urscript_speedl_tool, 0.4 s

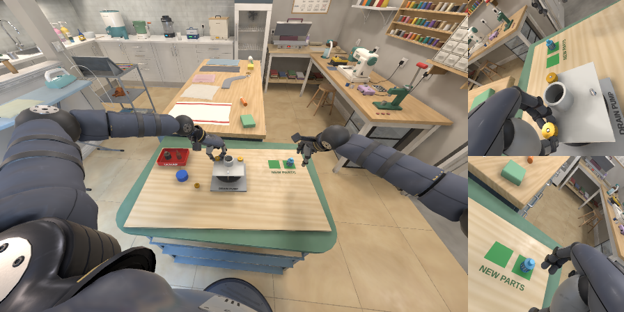R 294 486 465, 0 100 0, 12 0 99, 59, tips 14 9 124, 24 84 126, 6 83 125, -10 40 66, -21 39 59. L -77 516 491, 0 100 0, -92 0 -40, 16, tips 16 -30 124, 25 -62 125, 6 -62 124, -10 -43 56, -22 -41 51. Base. Head 22 46. Camera 649, 0 72 70, 100 0 0

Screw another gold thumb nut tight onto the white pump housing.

speedl(in_tool([0.000, 0.000, 0.000, 0.00, 0.00, 0.00]), a=5) # right
rq_move(99) # right
set_thumb([0.000, 0.000, 0.000]) # right
set_index([0.000, 0.000, 0.000]) # right
set_middle([0.000, 0.000, 0.000]) # right
set_ring([0.000, 0.000, 0.000]) # right
set_little([0.000, 0.000, 0.000]) # right
speedl(in_tool([0.002, 0.000, -0.009, 0.00, 0.00, -0.87]), a=5) # left
rq_move(189) # left
set_thumb([0.000, 0.018, 0.002]) # left
set_index([0.001, -0.015, 0.001]) # left
set_middle([0.000, -0.013, 0.001]) # left
set_ring([0.000, 0.000, 0.000]) # left
set_little([0.000, 0.000, 0.000]) # left
set_base([0.000, 0.000, 0.000])
set_head([0.00, 0.00])
